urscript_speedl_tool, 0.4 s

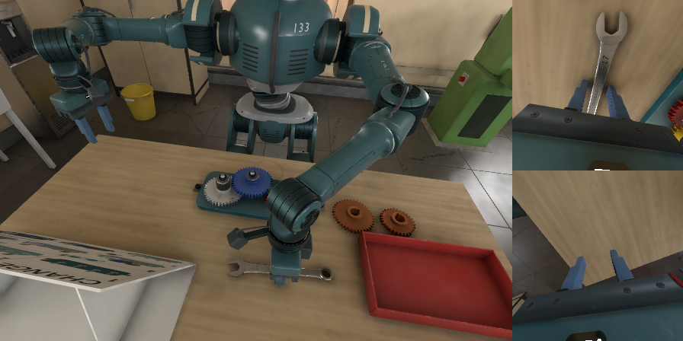R -387 382 525, 0 100 1, -40 1 -92, 46. L 62 490 223, 1 100 0, 9 0 100, 36. Base. Camera 502, 2 69 72, 100 -3 0

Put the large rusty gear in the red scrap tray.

speedl(in_tool([0.000, 0.000, 0.000, 0.00, 0.00, 0.00]), a=5) # right
rq_move(149) # right
speedl(in_tool([-0.028, 0.024, -0.086, -0.01, 0.01, 0.21]), a=5) # left
rq_move(153) # left
set_base([0.000, 0.000, 0.000])
